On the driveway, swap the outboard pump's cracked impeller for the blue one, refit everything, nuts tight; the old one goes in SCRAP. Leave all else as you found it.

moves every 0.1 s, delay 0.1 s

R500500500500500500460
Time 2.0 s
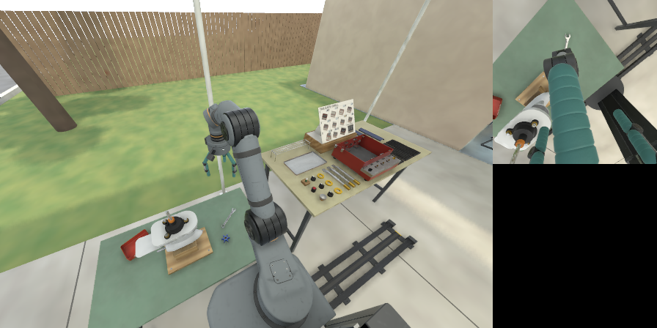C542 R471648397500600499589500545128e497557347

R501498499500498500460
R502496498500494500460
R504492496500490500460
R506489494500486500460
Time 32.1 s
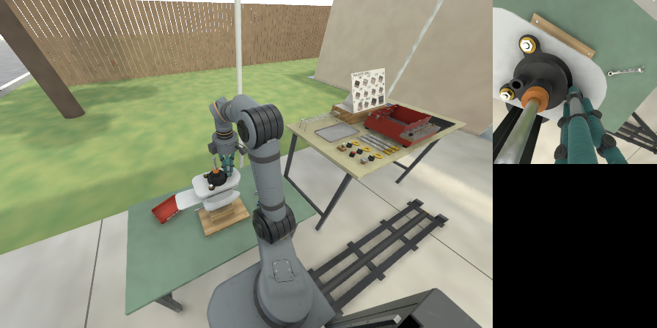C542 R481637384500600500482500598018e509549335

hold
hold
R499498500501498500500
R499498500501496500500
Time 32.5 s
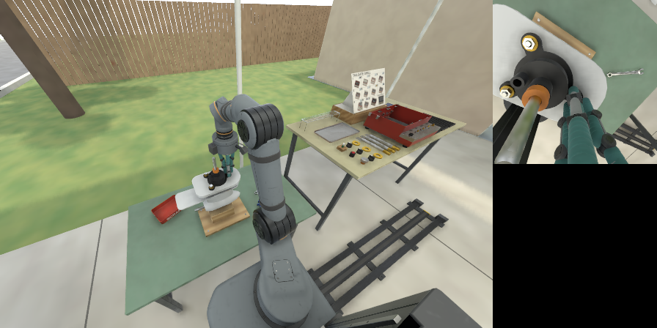C542 R480637384500600500478500598018e509549335

R500498500500495500500
R500498500500496500500
R500498500500497500500
hold
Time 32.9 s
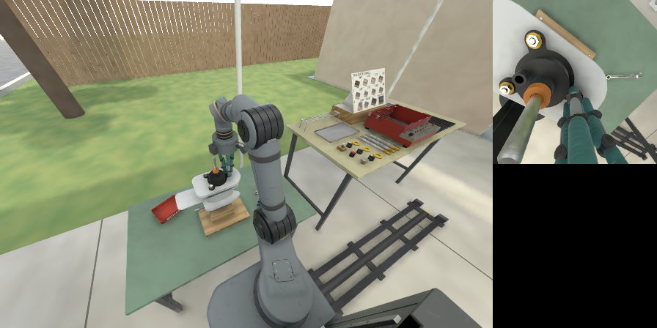C542 R480637384500600500473501596018e509549335

hold
R500498500501504500500
R500500500501507500500
R500501500500510500500
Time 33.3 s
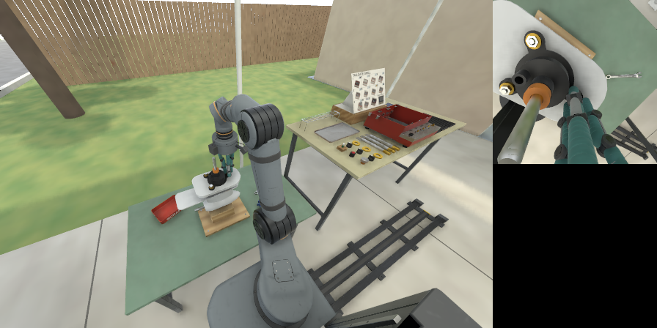C542 R480637385500600500478500598018e509549335

R500503500500513500500
R500504500500512500500
R500503500500508500510
R500501500500504500500
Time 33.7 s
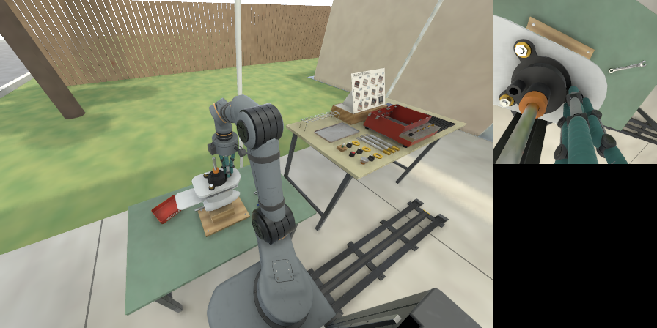C542 R480638385500600500494500600018e509549335

hold
hold
R500501501499501500500
R500499500499503500500
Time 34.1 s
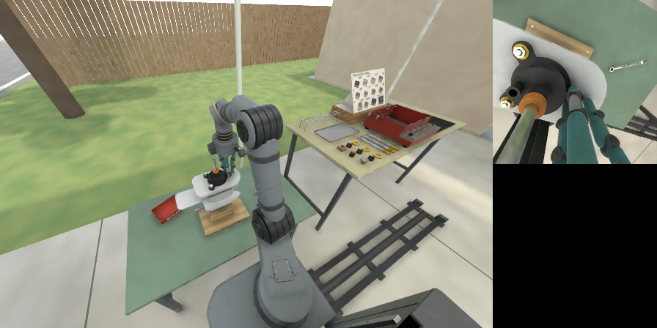C542 R480637384500600500496500600027e509549335

R499498501500506500500
R499496501500507500500
R500496500500506500500
R501498499500504500500
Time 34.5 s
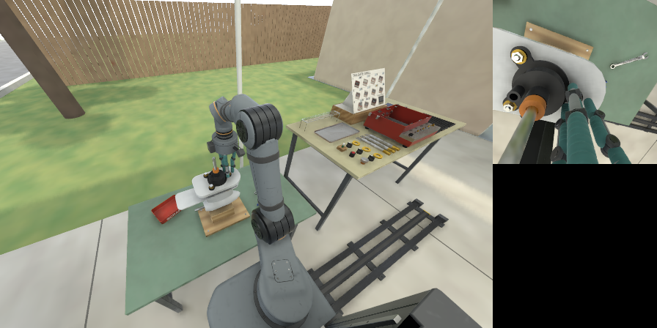C542 R480636385500600500505500600028e509549334

hold
R500500500
R500500500500500500493
R500500500
hold
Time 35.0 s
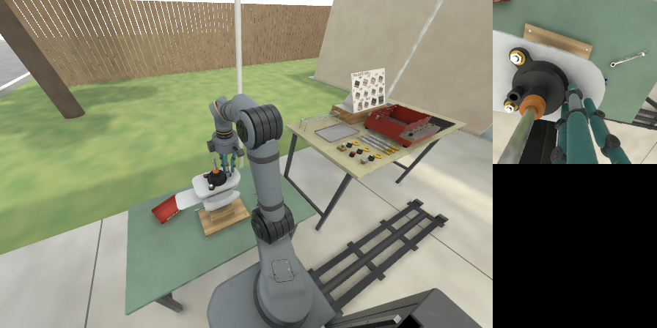C542 R480636385500600500506500600026e509549334

hold
R500500501
R502500505
R504500508
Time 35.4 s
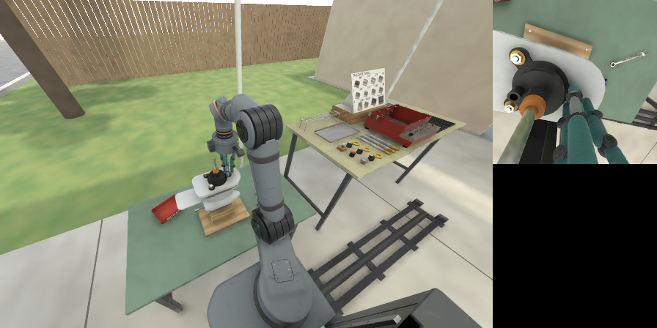C542 R480636385500600500506500600021e509549335

R507500500
R509500493
R499500488
R488500488
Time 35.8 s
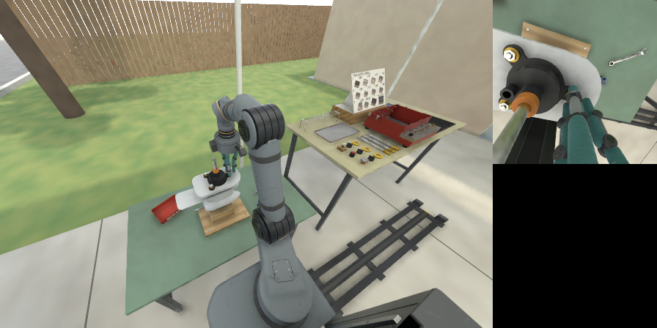C542 R483636384499600501506499600022e510548332

R486500495
R490499510
R497500515
R507500511
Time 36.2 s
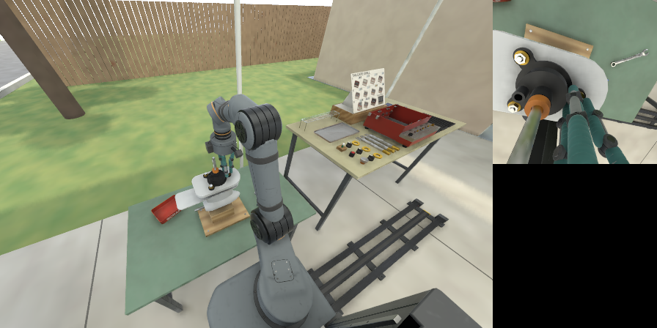C542 R478636385500600500506500600021e507550335

R515499500
R516500493
R503500489
R489500486
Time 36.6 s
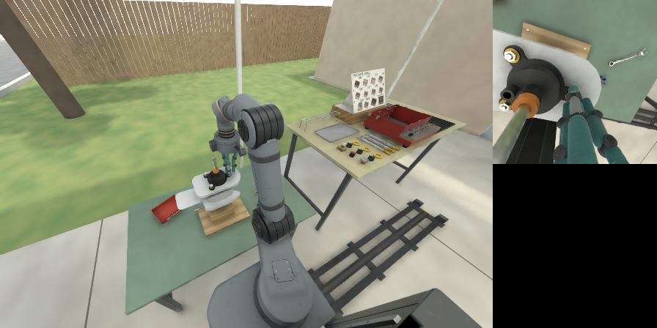C542 R483636385499600501506499600022e510548332

R482500491
R484500500
R496500513
R503500517500499501500
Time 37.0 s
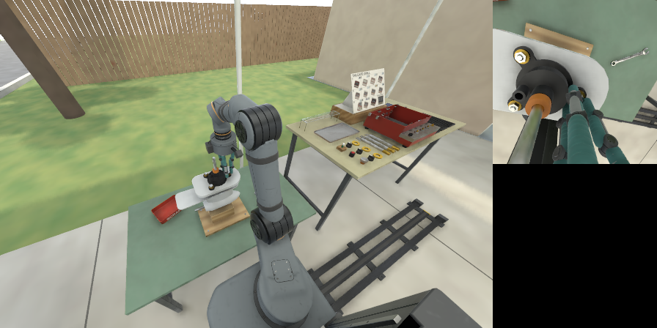C542 R479636384501600499507501600022e507550336

R510501506
R516501496
R511501489
R496500487
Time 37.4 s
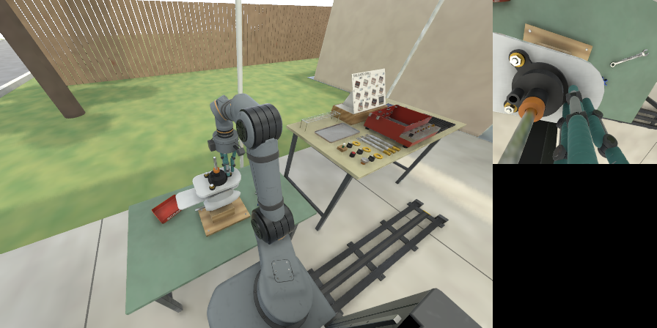C542 R483636385500600500506500600022e510549333

R486500491
R483500497
R493499510
R501498517
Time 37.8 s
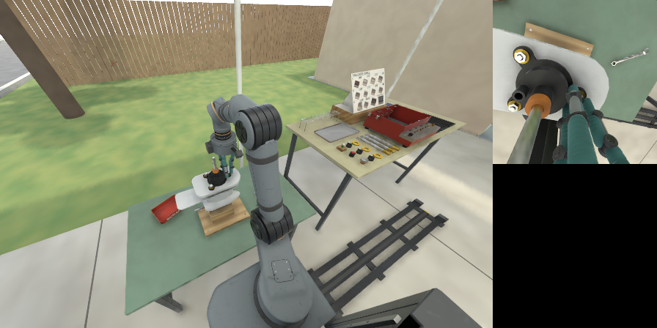C542 R479636385501600499507501600021e506550336

R508499511
R516500497
R512499490
R499498487
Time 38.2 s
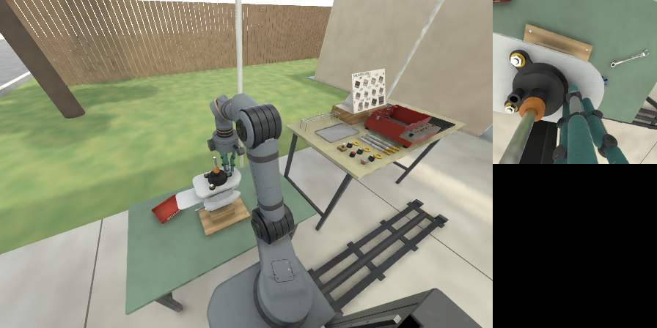C542 R483636385500600500506500600022e510549334

R487498490
R482498495
R491498508
R498498517
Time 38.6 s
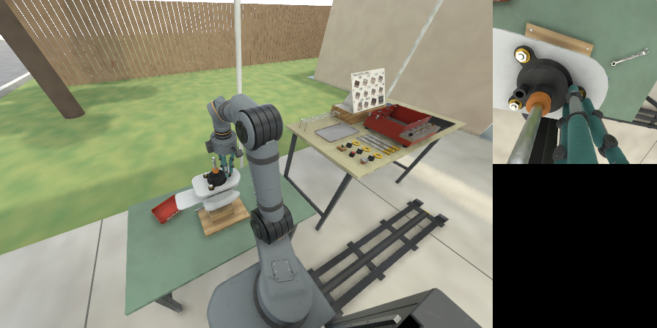C542 R479635384501600499507501600021e507549335

R498499515
hold
R503500505
hold
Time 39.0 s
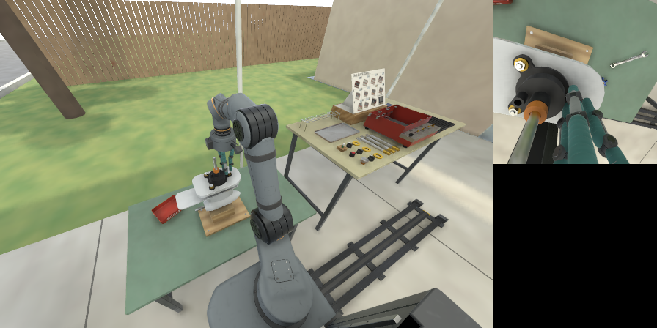C542 R478635387500600499506501600022e507550337

R503500504
R506500499
R508500494
R507500494
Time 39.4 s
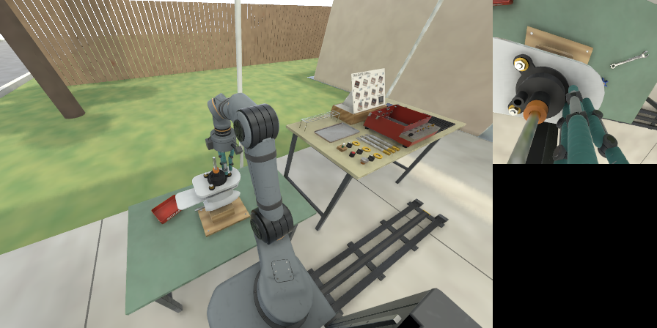C542 R479635386500600500506500600021e508549335

hold
hold
hold
R500502500
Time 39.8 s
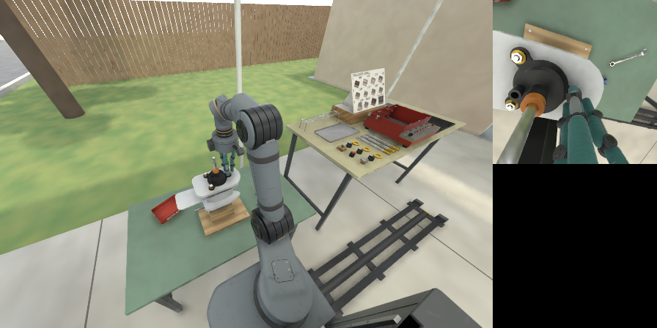C542 R480635385500600500506500600021e509549334

R500503499500502500500
R499503499500514500500
R500501500500525500500
R500500500500519500500
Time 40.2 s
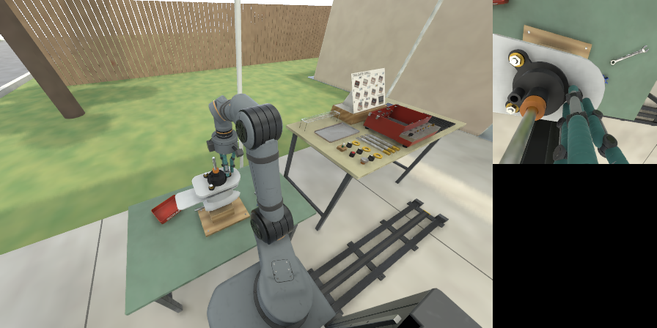C542 R480636384500600500520500598021e508549334

R500500500500507500500
hold
R500500500500500500479
hold
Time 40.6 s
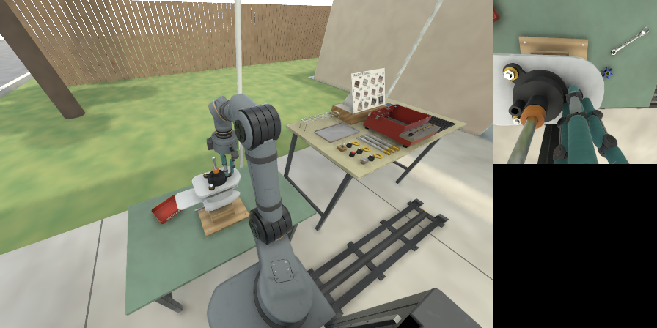C542 R480636384500600500532500595021e508549334

hold
hold
hold
hold
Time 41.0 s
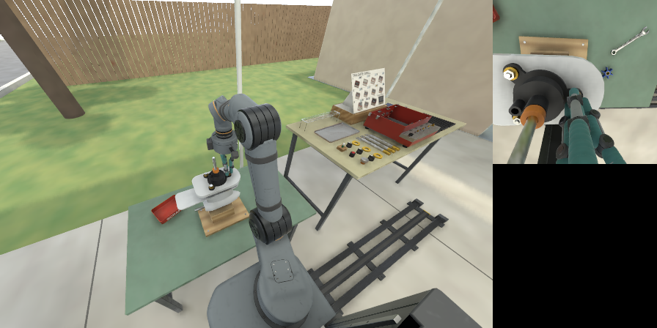C542 R480636384500600500532500595012e508549334

hold
hold
R500500500500497500500
R500500500500485500500
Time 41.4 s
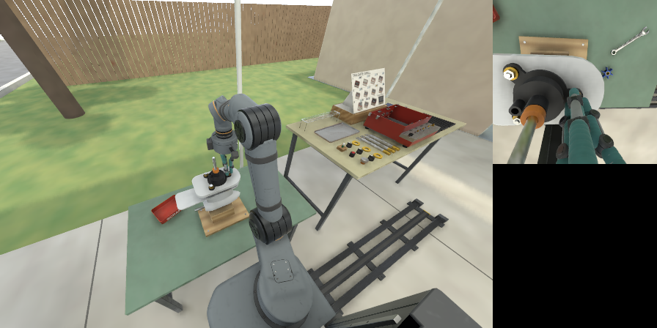C542 R480636384500600500530500595011e508549334

R500500500500472500500
R500500500500466500500
R500500500500467500510
R500500500500479500509
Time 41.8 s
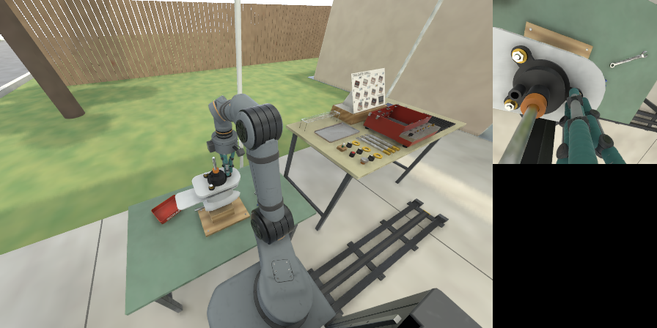C542 R480636384500600500490500600011e509549334

hold
hold
R500500501500502500500
R502500505500508500500
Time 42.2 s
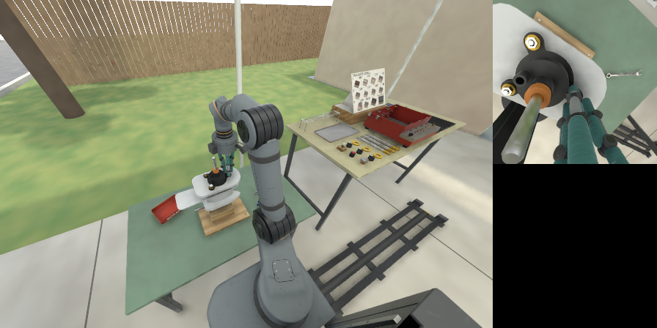C542 R480636384500600500478500598021e509549335

R504501508500515500500
R507501500500518500500
R507501492501517500500
R498500487500510500500
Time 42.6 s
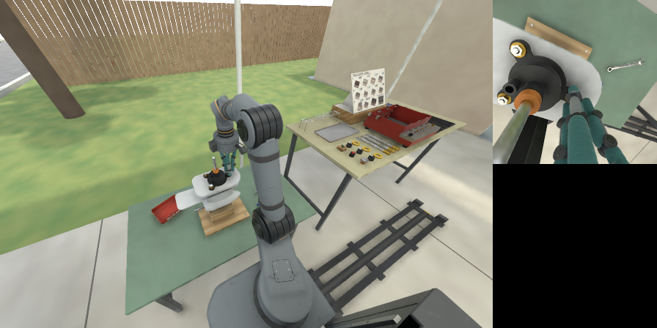C542 R482636385500600500500500600021e510549333

R489500487499504500500
R486500494
R489499510
R497499515
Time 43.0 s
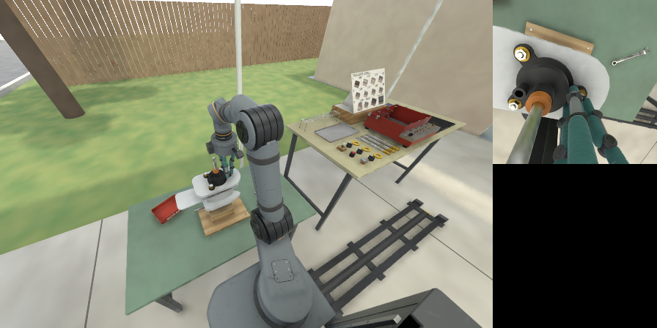C542 R479636385501600500507500600021e507549335

R506500511
R515500500
R516500493
R504500489
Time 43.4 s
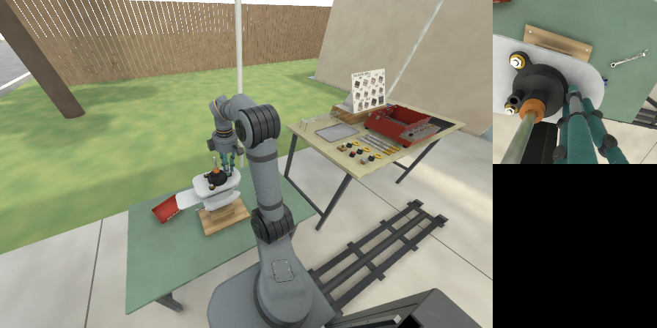C542 R483636385500600500506500600022e510549334

R490501486
R484500490
R485500501
R495500514
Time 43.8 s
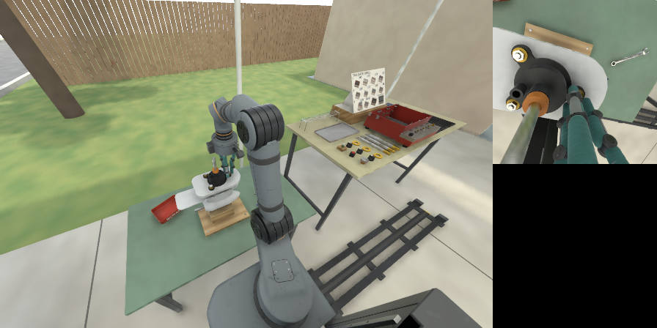C542 R479636383501600499507501600021e507549335

R502500518
R508500514
R513502497
R508501490
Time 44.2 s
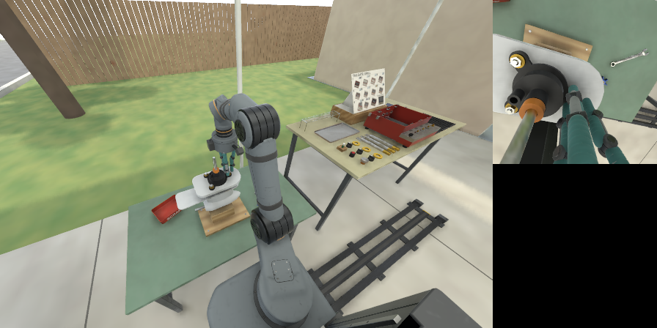C542 R483636385500600499506501600020e510549334

R495500486
R485500490
R484499498
R494499512
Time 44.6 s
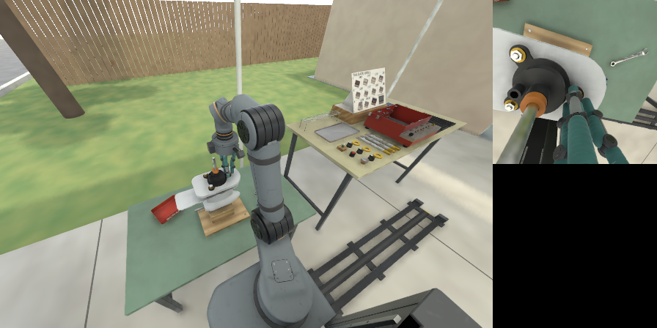C542 R479636383501600500507500600022e507549334

R500498518
R507498515
R514500498
R512499490
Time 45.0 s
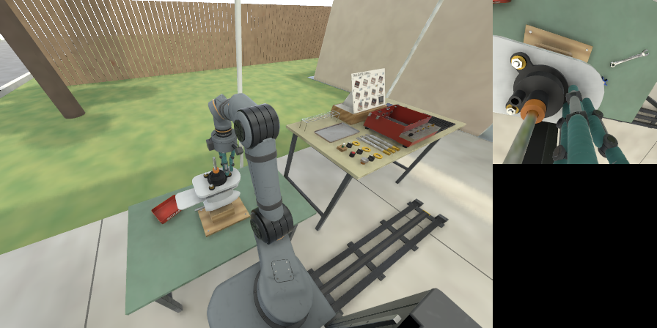C542 R481635386500600499506501600021e510549335

R499499486
R487499490
R483498495
R492498509
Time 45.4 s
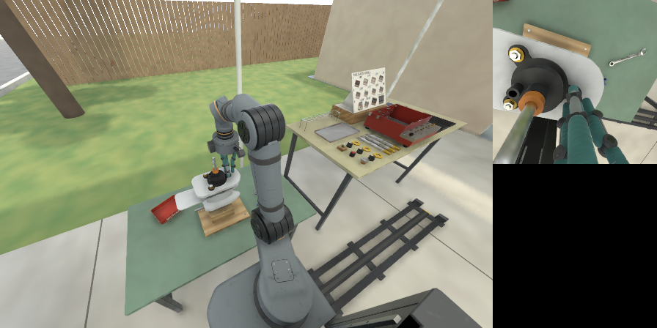C542 R480635383500600500507500600022e508549333

R498498516
R501499508
R506500496
R507500494
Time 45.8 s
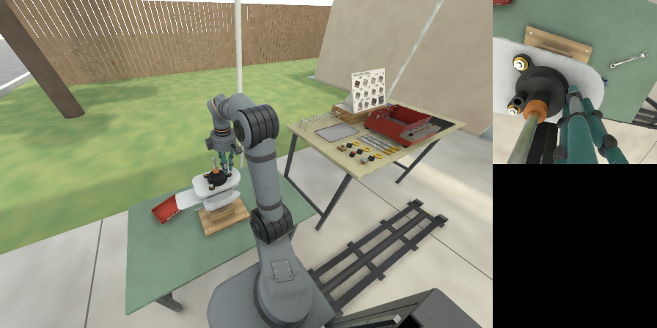C542 R480635386500600500506500600020e508549335

hold
hold
hold
R500499499500503500507
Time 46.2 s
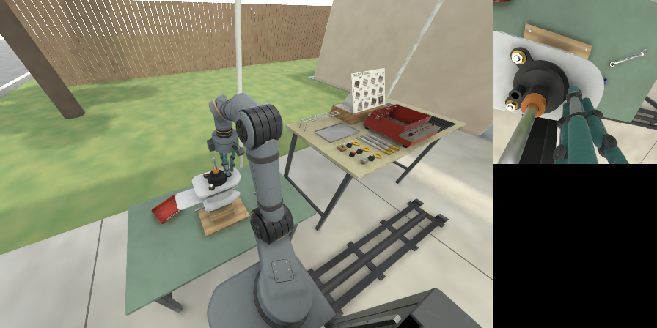C542 R480635385500600500506500600021e509549334

R500500499500506500500
R500500500500506500500
R500500501500506500500
R501500500500504500500
